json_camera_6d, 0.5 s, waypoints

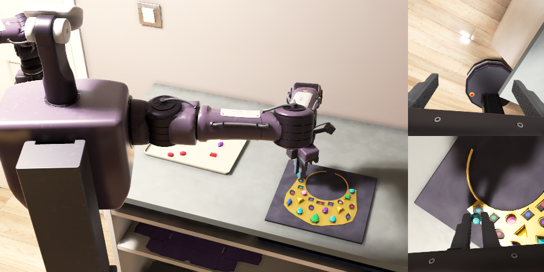R 292 110 1884, 3 78 63, 41 56 -72, 14. L -505 -97 1933, 3 78 63, 100 -2 -2, 110. Base. Camera 1320, -3 -78 -63
{"right": {"position": [0.292, 0.110, 1.884], "rotation": [0.910, -0.283, 0.304, 0.413, 0.560, -0.718], "gripper": 0.014}, "left": {"position": [-0.505, -0.097, 1.933], "rotation": [-0.001, -0.626, 0.780, 1.000, -0.025, -0.019], "gripper": 0.110}, "base": [0.000, 0.000, 0.000]}

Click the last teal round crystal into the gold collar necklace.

{"right": {"position": [0.297, 0.115, 1.885], "rotation": [0.910, -0.284, 0.302, 0.413, 0.559, -0.719], "gripper": 0.000}, "left": {"position": [-0.506, -0.097, 1.933], "rotation": [-0.001, -0.627, 0.779, 0.999, -0.026, -0.019], "gripper": 0.110}, "base": [0.000, 0.000, 0.000]}
